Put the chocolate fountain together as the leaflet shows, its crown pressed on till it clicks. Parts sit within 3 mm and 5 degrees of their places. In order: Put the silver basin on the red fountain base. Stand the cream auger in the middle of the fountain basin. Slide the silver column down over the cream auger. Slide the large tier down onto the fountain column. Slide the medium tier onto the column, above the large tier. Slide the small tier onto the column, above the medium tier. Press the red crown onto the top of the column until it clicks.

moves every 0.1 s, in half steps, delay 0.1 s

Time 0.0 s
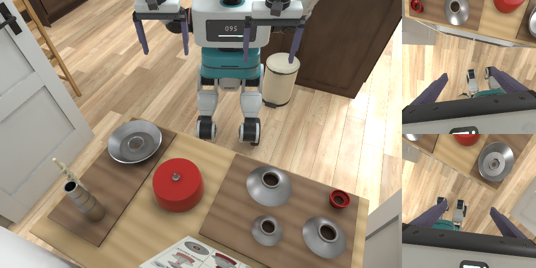C551 R464631444500600500401500511128e425584505 L546630426500600500401500511128e600581475

hold
R500496500 L500496500
R500484500e500484500 L500484500e500484500
R500468500e500466500 L500470500e500466500
R500456500e500458500 L500458500e500458500
R500450500e504458498 L500448500e497458499
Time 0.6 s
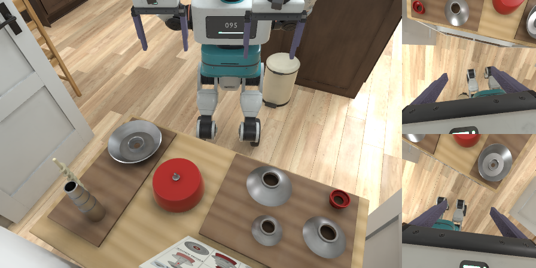C551 R464625444500600500401500511128e425580505 L546625426500600500401500511128e600577475

R500452500e504458498 L500450500e497460499
R501458502e500460500 L500460500e500460500
R500460500e500460500 L500462500e500460500
R500460500e500460500 L500460500e500460500
R500462500e500460500 L500462500e500460500
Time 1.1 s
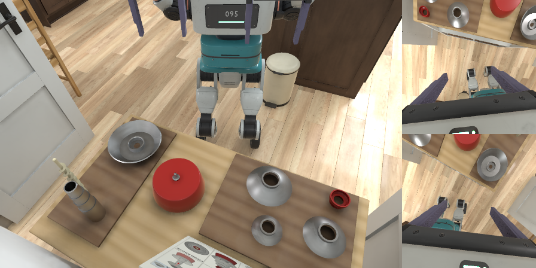C551 R464612444500600500401500511128e425569504 L546612426500600500401500511128e600565475

R500464500e500460500 L500462500e500460500
R500466500e498462501 L500466500e502460499
R500476500e496464500 L500476500e504464500
R500490500 L500490500
hold
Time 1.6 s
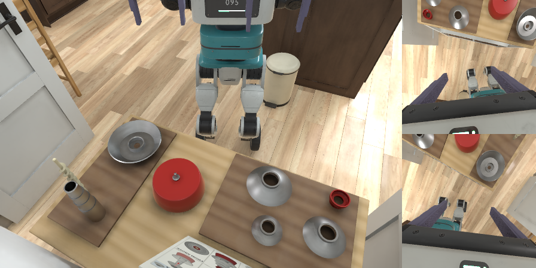C551 R464604444500600500401500511128e425558505 L546604426500600500401500511128e600555475

hold
hold
L500498500
B501500499
B508500495
B522500487
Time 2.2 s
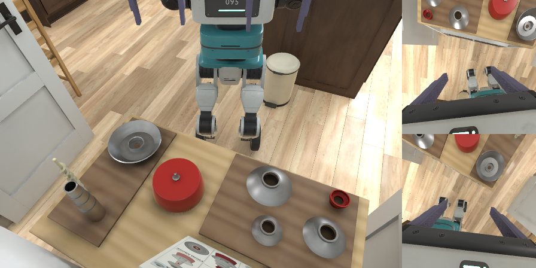C551 R464604444500600500401500511128e425558505 L546604426500600500401500511128e600554475

B537499478
B548499471
B555499468
B556498467
B551498469
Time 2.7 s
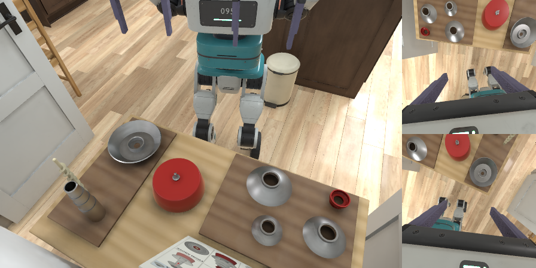C551 R453604429500600500402500520128e420558493 L534604404500600500402500520128e592554448

B541499474
R500498504 B528499482
B514500492
hold
hold
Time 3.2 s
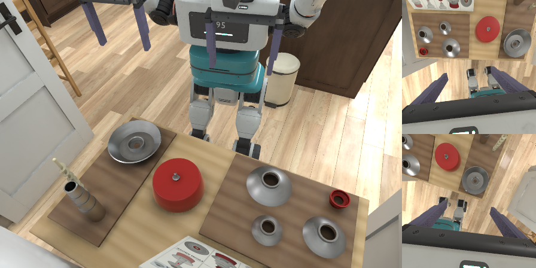C551 R441604416500600500404500528128e413558482 L519604383500600501404500528128e581554423

hold
hold
hold
R502500499
hold
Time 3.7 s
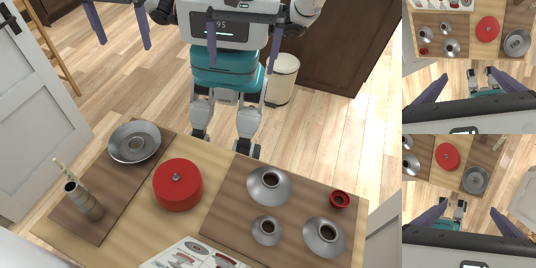C551 R442604416500600500404500528128e413558483 L520604384500600500404500528128e581554424

hold
R495524496500498500462e480518491 L509522492498502501460e522514483
R492550491500494500500e464532485 L518548484495506503460e543524474
R487574484500492500500e455546482 L525568472492512505460
R482586483497490499500 L531580468488514508500e569540474
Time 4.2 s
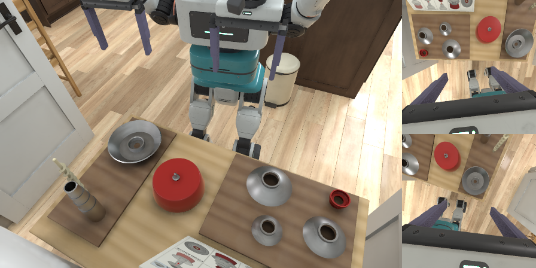C551 R441609415500600500403500526128e410561481 L522609382499600498405499530128e586557421

R481592481497486499500 L534586468487516509477e576548474
R484594482497484499500 L533586467485520510500
R484594482496484501500 L532586465483522511500
R481594481496484501500 L530586466482522509500
R481594481496482501500 L531586468482522509500
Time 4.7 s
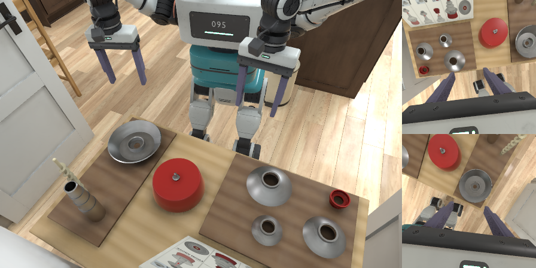C551 R436635410500600498401500513090e399573477 L531633373489598486411497546084e606569415

R482594483497482499500e473550484 L530586466482522512500e571572495
R484592482498482501500 L530586466482520512500e567578497
R484592482496484501500 L531586468483520511500e560584501
R484594482496486501500e479558485 L530586469485518510500e552580507
R485594484497486499500 L527586468486516507500e543568510
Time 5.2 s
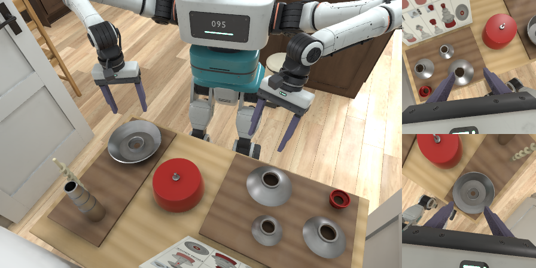C551 R431662405501600495400500496090e393585473 L539657363474593473423497564084e624590414

R484594482497490499500 L527586468489514505500e533566507
R485588484498492501500 L526584471492510505500
R491572489 L521570477495504503500
R493552493e495532492 L510550486
R495526496 L503524493
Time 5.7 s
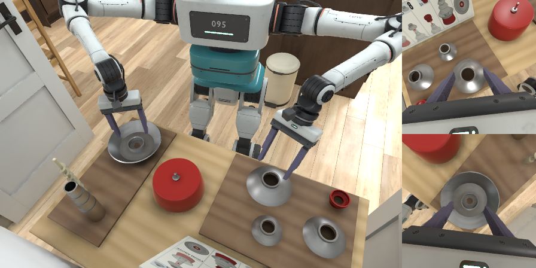C551 R427686401501600494401500487090e391597467 L546680356466588468431500573084e632606416

L501506497
R502498499
hold
R500504500 L500500500
R500520500
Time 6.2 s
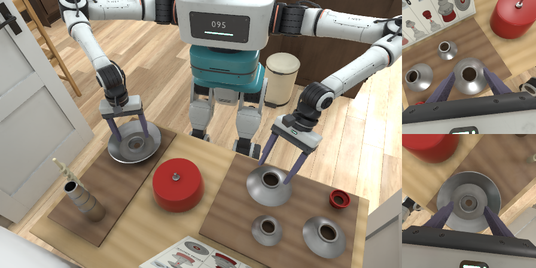C551 R427690400501600494401500487090e390600467 L547683355466588468431500572084e632607415

R502540499497500499500
R501546497
R501542497500500500460
R501528497500500500460
R500512500500500500460
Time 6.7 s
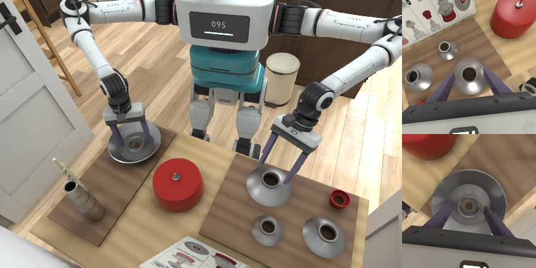C551 R427699400501600493401500487090e390604464 L547683355466588468431500572084e632607415

R500502500
R500500500500500500460
R500500500500500500460
R500500500500500500490
R500500500500500500490
R500500500500500500490
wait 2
R507478493
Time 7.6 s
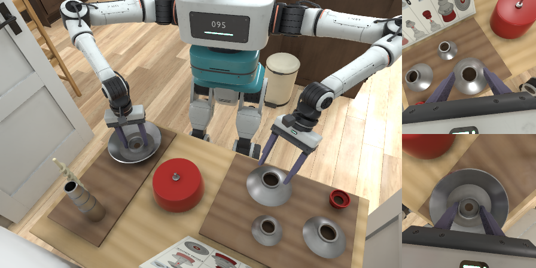C551 R427701400501600493401500487063e390605464 L547683355466588468431500572084e632607415

R515454483
R532442465500504500500
R548440449500506500500e538468452
R556442440498506501500e547468443
R558446436498506501500e551476443
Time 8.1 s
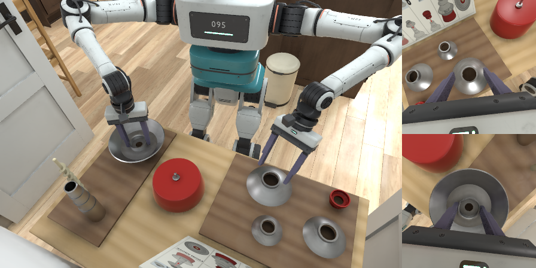C551 R434689393501600493401500489063e395600458 L547683355466588468431500572084e632607415

R561452436499506498500e556482442
R562456434499508498500
R563458432498508501500
R565462431498508501500
R563470432
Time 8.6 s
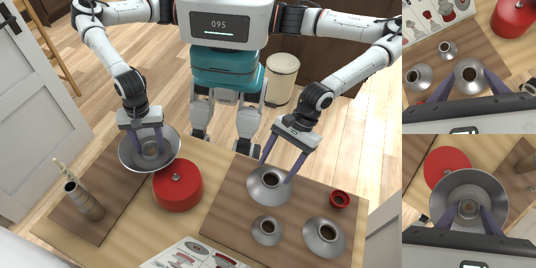C551 R451676374500600493400500496063e412595442 L547683355466588468431500572084e632606415

R560476435499504498500
R553488442497504499500
R545502452498504501500
R530516466
R517524479
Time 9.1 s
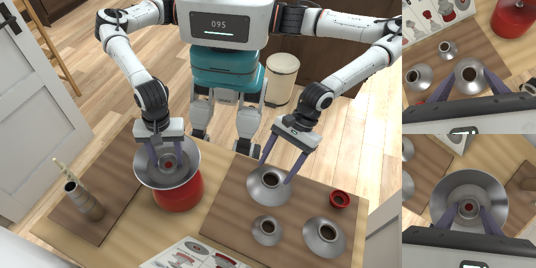C551 R467672358500600493400500501063e432598429 L547683355466588468431500572084e632606415

R506518491
R502504496
hold
hold
R502508499
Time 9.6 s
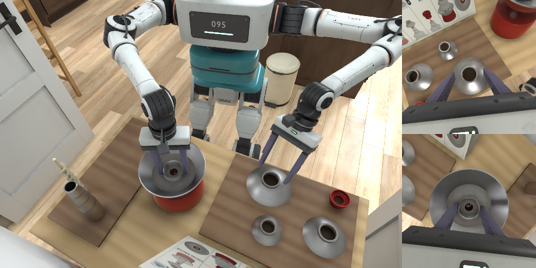C551 R469676355500600493400500501063e436601427 L547683355466588468431500572084e632606415

R506518498
R504528499
R502530499
R500528500
R500522500e502504499
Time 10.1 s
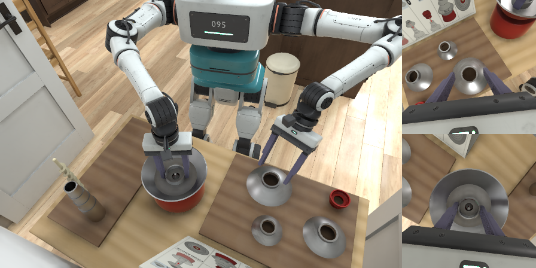C551 R470682354500600493400500501063e437604426 L547683355466588468431500572084e632606415

R500510500
hold
hold
R500502500500500500527
hold
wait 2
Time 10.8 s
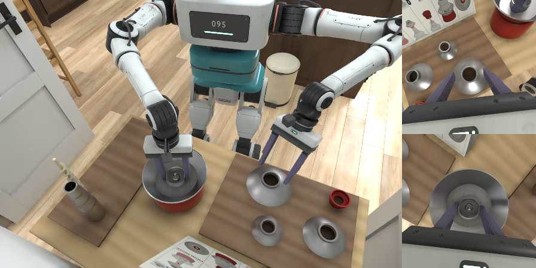C551 R470684354500600493400500501063e437605425 L547683355466588468431500572084e632606415

hold
hold
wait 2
R488476500497502499500
R475452502494504502500
R454440503489508502500
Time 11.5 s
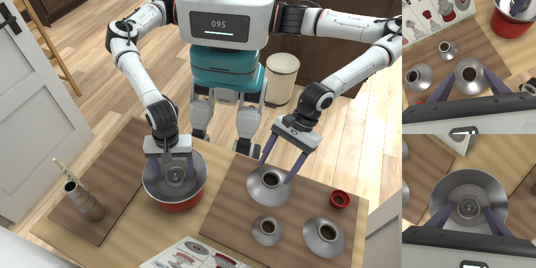C551 R469683354500600492400500501090e436604426 L547683354466588468431500572084e632606415

R437438505487510502460
R422438505485512503460
R417442504483514504460
R413446506482516505500e443462552
R411450506482516505462e446466557
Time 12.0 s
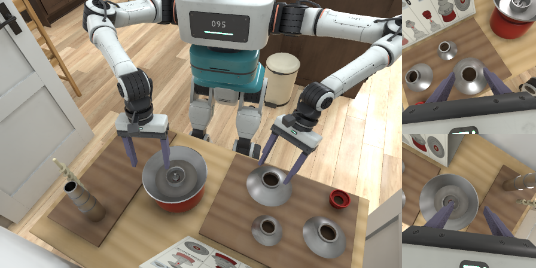C551 R451666356496598479401498512078e420592437 L547683355466588468431500572084e632606415

R411452506481516503500e448474555
R408454505481516503500
R408456505482514505500
R405460505482514505500
R405460505483514504500
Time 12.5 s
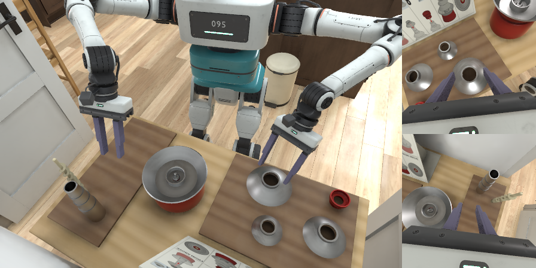C551 R426652357488592462404498527040e405586452 L547683355466588468431500572084e632606415

R405462505483512504500
R407468503488510503500e474502541
R411474503492508503500e482502531
R427486498
R448498493498502501500
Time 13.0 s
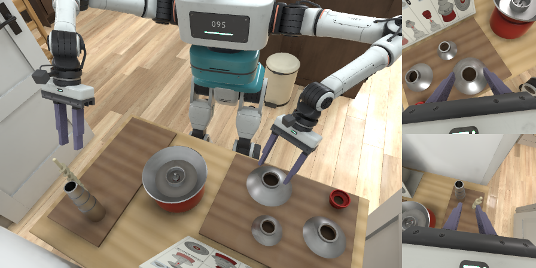C551 R400643358481585452407500537040e397587464 L547683355466588468431500572084e632607415

R473504496
hold
hold
hold
R496512491
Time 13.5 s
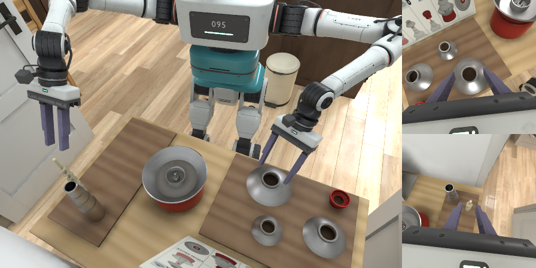C551 R393643358480585451407500538040e395588465 L547683355466588468431500572084e632607415

R490524480
R485534474
R486536471
R488530474498500501500
R490522480498500501460
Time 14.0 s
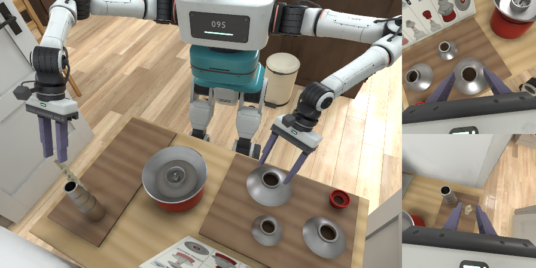C551 R389650352480585451407500538040e397592460 L547683355466588468431500572084e632607415

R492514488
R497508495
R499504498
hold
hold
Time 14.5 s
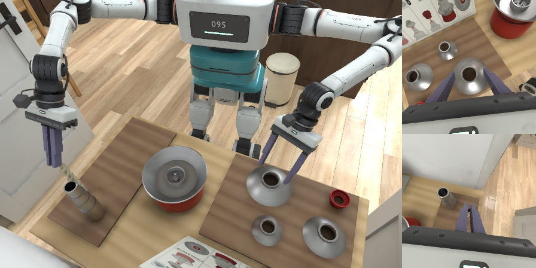C551 R388653349480585451407500538008e397594458 L547683355466588468431500572084e632607415

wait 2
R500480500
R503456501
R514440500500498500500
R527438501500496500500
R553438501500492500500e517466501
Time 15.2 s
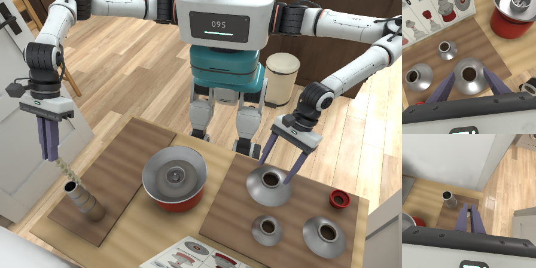C551 R390643350480585450407500537010e398591458 L547683355466588468431500572084e632607415

R578442502500488500500
R590450503500486500500
R598458503500486500500
R602462503500484500500
R605466503500482500500
